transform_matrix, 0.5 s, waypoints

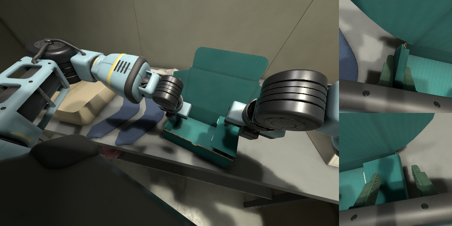R 513 -47 894, 47 2 -88, 2 -100 -1, 59. L 529 171 818, 46 2 -89, 3 -100 0, 9. Base. Head 30 47. Camera 216 39 1190, 59 34 -73, 50 -87 0
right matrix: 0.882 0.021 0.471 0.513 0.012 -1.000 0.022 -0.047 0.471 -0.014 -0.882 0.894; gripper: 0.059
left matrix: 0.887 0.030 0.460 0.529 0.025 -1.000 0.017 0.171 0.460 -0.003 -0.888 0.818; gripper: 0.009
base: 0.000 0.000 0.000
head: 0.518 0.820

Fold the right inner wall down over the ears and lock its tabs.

right matrix: 0.884 0.022 0.466 0.524 0.014 -1.000 0.020 -0.034 0.466 -0.012 -0.885 0.869; gripper: 0.045
left matrix: 0.880 0.034 0.474 0.530 0.026 -0.999 0.023 0.172 0.474 -0.008 -0.880 0.801; gripper: 0.004
